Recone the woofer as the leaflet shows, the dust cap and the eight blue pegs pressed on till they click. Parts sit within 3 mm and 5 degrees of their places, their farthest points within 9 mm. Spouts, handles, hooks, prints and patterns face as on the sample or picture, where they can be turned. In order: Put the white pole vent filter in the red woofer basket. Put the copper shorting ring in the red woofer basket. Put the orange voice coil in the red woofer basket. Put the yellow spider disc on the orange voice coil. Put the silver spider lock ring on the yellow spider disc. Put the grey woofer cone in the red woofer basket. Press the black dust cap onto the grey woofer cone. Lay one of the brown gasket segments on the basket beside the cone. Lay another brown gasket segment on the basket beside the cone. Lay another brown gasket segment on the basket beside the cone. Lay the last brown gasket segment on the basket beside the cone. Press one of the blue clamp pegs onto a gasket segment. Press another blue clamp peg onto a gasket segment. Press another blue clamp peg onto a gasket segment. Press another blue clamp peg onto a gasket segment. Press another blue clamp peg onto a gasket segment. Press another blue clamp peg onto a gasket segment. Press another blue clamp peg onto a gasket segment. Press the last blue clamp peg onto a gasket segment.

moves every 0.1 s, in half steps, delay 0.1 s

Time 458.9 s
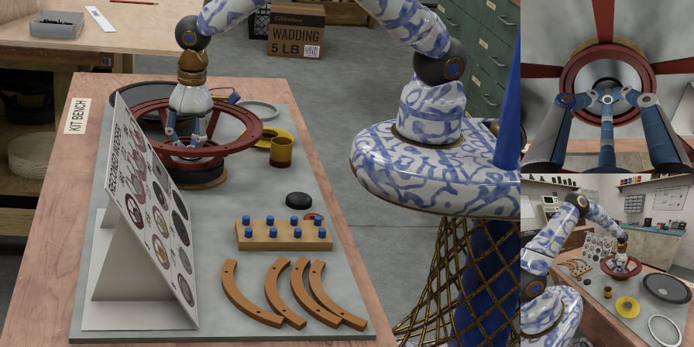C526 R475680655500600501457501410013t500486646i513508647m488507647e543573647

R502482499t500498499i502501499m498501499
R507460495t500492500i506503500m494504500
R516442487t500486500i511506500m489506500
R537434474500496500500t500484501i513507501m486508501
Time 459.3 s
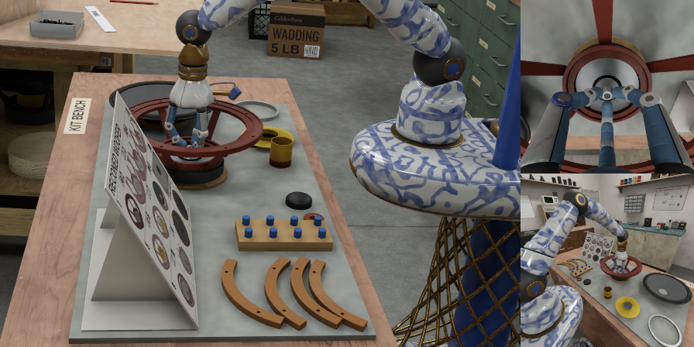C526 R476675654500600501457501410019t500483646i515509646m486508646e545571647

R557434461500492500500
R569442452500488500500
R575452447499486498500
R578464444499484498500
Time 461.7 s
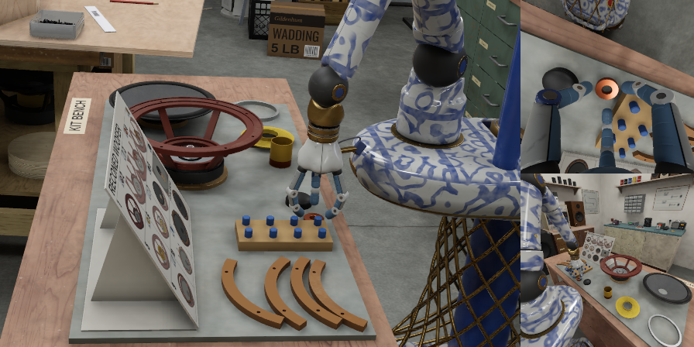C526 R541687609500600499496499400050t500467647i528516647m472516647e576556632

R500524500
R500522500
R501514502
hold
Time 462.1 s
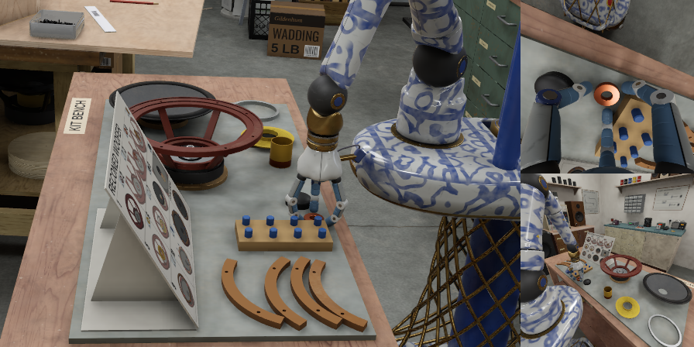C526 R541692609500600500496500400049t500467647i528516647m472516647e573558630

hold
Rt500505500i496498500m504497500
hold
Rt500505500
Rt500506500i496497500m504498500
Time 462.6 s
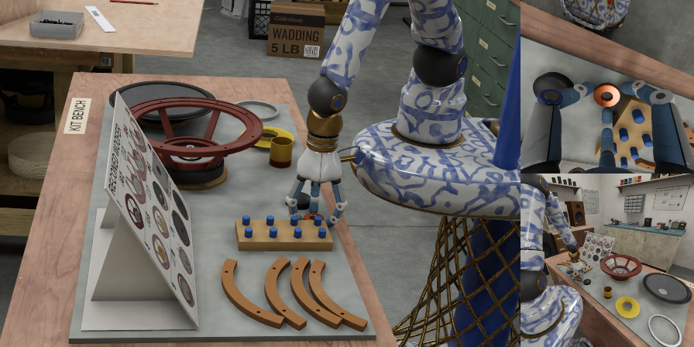C526 R541692609500600499496499400045t500470647i527515647m474515647e573558630

Ri496497500m504498500
Rt500505500i496497500m504498500
Rt500503499i497498499m503498499
Rt500506497i493496497m507496497
Rt500509496i489494495m511494495
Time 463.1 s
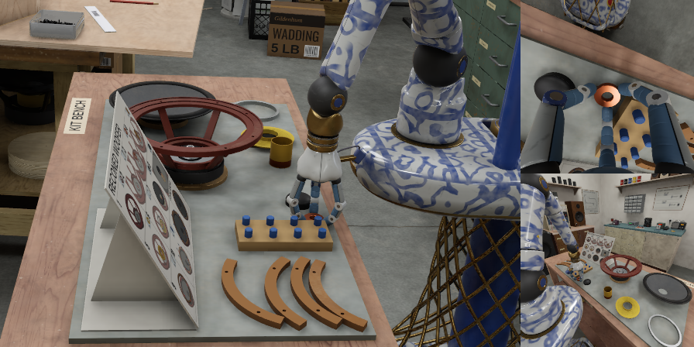C526 R541692609500600500495500400038t500473647i523513647m477513647e573558630

hold
R499494498
R499478498
R493454505
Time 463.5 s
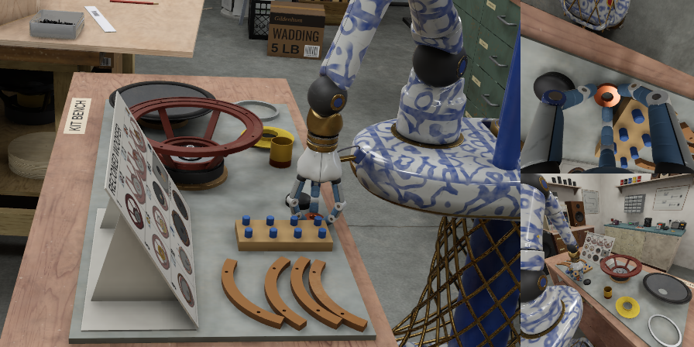C526 R541691609500600500495500400036t500474646i522513646m478513646e573558630

R482430514
R465418525
R446416537
R434422545
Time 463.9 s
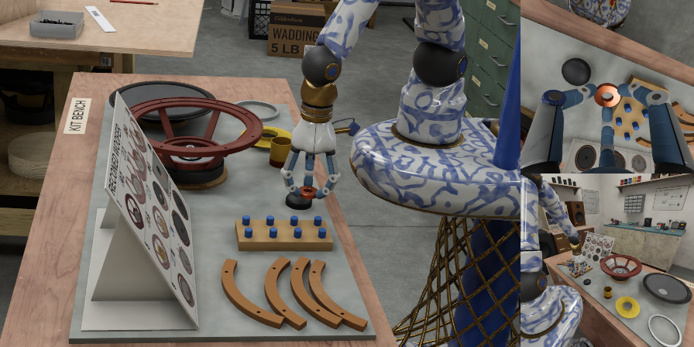C526 R535676613500600499495499400036t500474646i522513646m478513646e579552638

R429428549
R424436551
R419444555
R416456559e476508504
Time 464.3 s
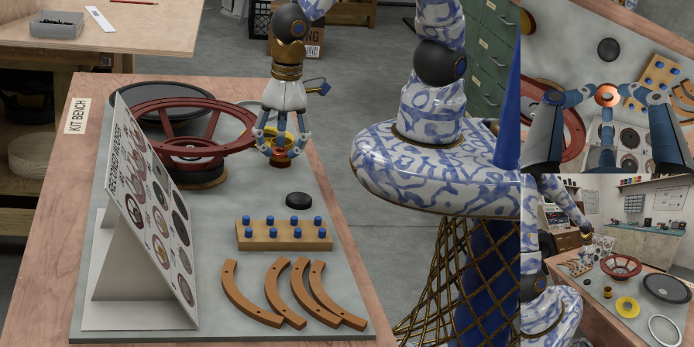C526 R517660625500600499495499400036t500474646i522513646m478513646e578549648

R412470560
R409488562
R408506564501502502500
R411524563
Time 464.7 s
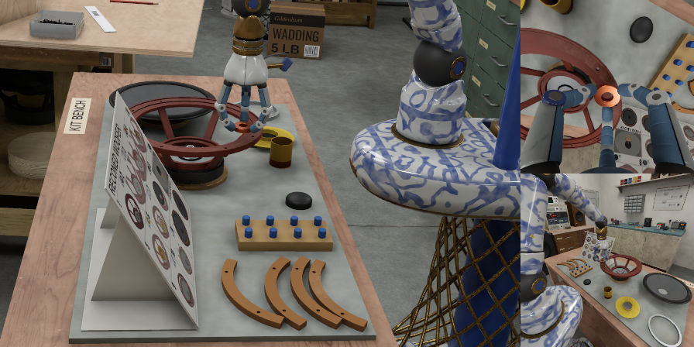C526 R500656637500600500495500400036t500474646i522513646m478513646e571552648

R415536561
R418548558
R425558553
R443558539
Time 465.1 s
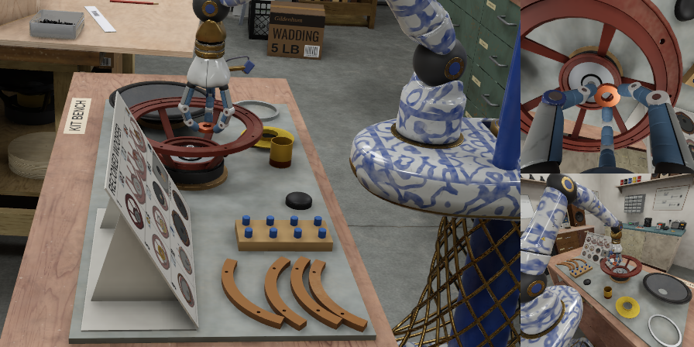C526 R480666651500600500495500400036t500474646i522513646m478513646e551564649

R466552523
R487536510
R497516503
hold
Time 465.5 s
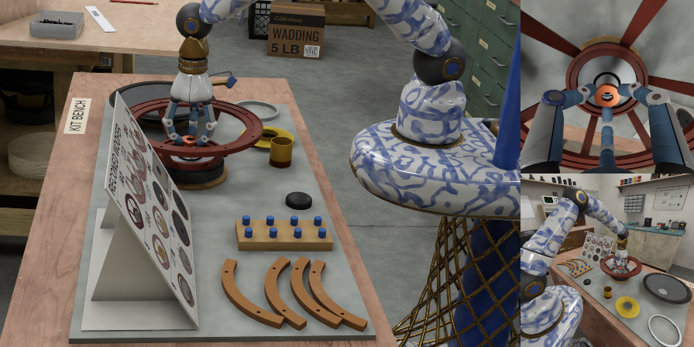C526 R475674655500600500495500400036t500474646i522513646m478513646e545569650

hold
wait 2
R499500498
R500504500i491493496m509493496
R500508500
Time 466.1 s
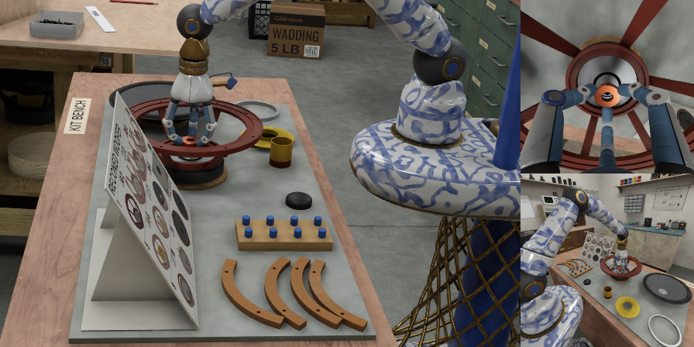C526 R475674654499600500495500400036t500474646i522513646m478513646e545569650

R502510499
R502510499
R500510500
R500510500
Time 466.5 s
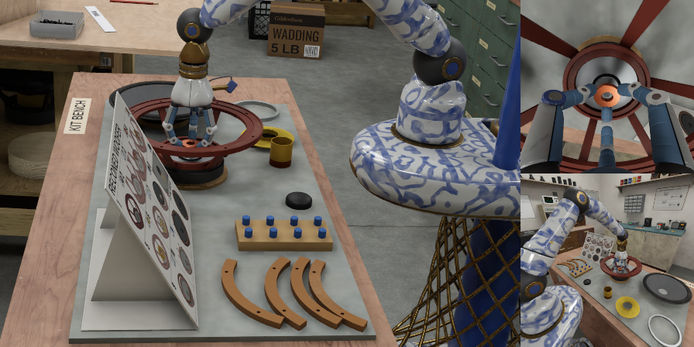C526 R475677654499600500495500400036t500474646i522513646m478512646e544570650

R500508500
R500508500
R500510500
R500510500
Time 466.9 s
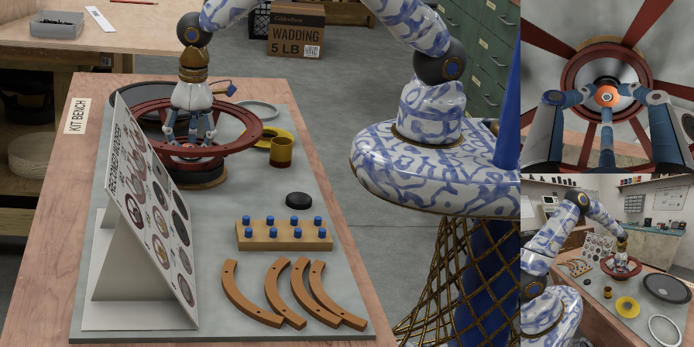C526 R475679654499600500495500400036t500474646i522512646m478512646e543571650

R500508500
R500506500
hold
hold
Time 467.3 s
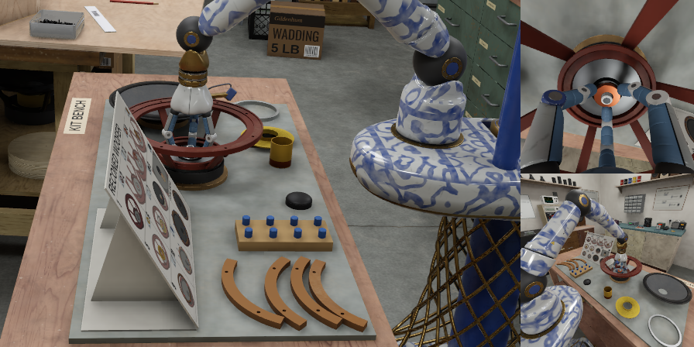C526 R475680654499600500495500400036t500474646i522512646m478512646e543572650

Rt500506498i493496497m507496497
R500498500t500502499i498498499m503499499
Rt500499500i501500500m499500500
R500496500t500499500i501501500m499501500
R500486500t500498500i501501500m498501500
R503472501t500498500i502501500m498501500
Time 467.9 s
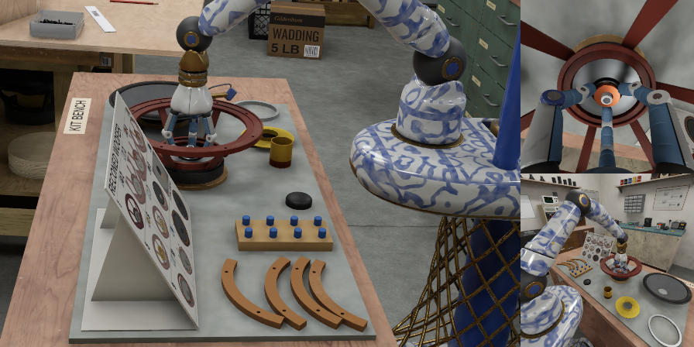C526 R475680654499600500495500400039t500472646i524513646m476513646e543572650

R513450501t500494500i505503500m495503500e527472497
R528432506t500490500i509505500m491505500e543458499
R551428509i508505500m492505500
R573432515
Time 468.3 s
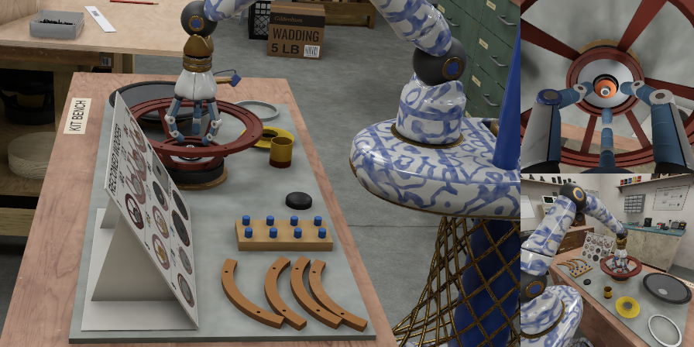C526 R478670655499600500495500400049t500466647i528516646m472516646e548566650

R587442516
R594452517
R601466519
R604476520501502497500
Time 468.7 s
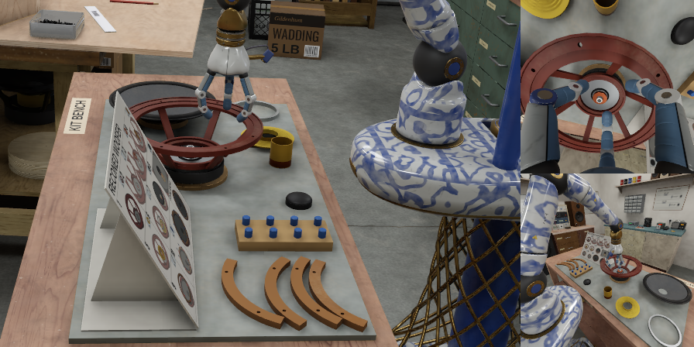C526 R498657659498600500494500400061t500461646i533519646m467519646e571550656

R605490519
R605504519
R601524519
R592544518
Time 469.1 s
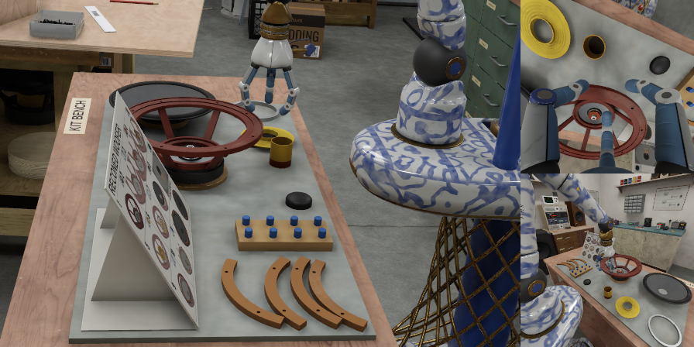C526 R518655662498600500494500400061t500461646i533519646m467519646e585545662

R569566515
R545578509
R523568503
R510548502
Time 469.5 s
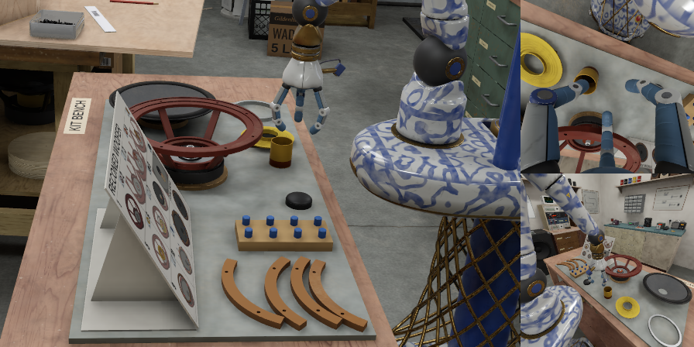C526 R533668665499600500494500400061t500461646i533519646m467519646e587544664

R503526501
R500508500
hold
hold
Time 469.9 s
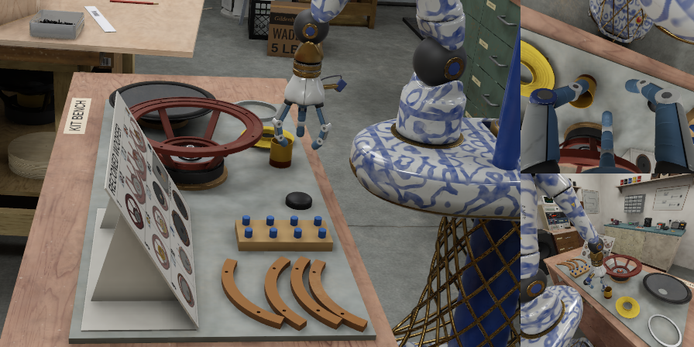C526 R535675666500600500494500400061t500461646i533519646m467519646e581546661

R497486503500494500500
R494474507500486500500
R488480514500474500500
R482492518500462500500
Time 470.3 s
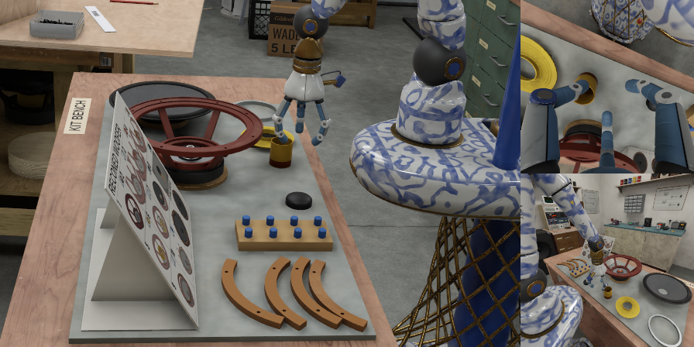C526 R534672666499600500499500400061t500461646i533519646m467519646e583545663

R478504520500454500500
R479508522500452500500
R481512521500454500500e472508496
R480512519500458500500
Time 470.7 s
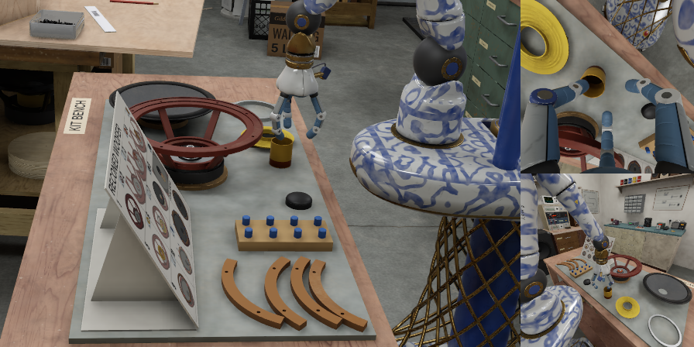C526 R529673671500600500534500406061t500461646i533519646m467519646e578546663

R481510517500470500500
R484510518501482502500
R491506510501492502500
R497502503
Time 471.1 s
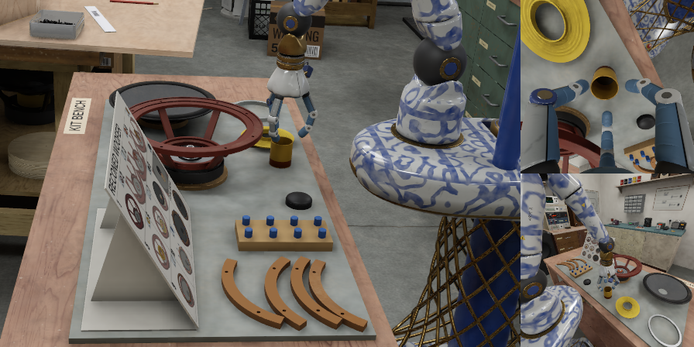C526 R526675675499600500552500415061t500461646i533519646m467519646e574548664

R500500500500500500500
hold
R500502500
R500512500
R500524500500502500500
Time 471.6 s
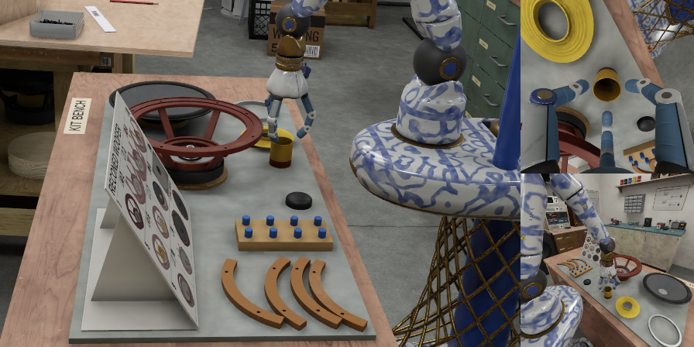C526 R525676675499600500552500415061t500461646i533519646m467519646e574548664

R500530500
R503528501
R503516501
R500506500
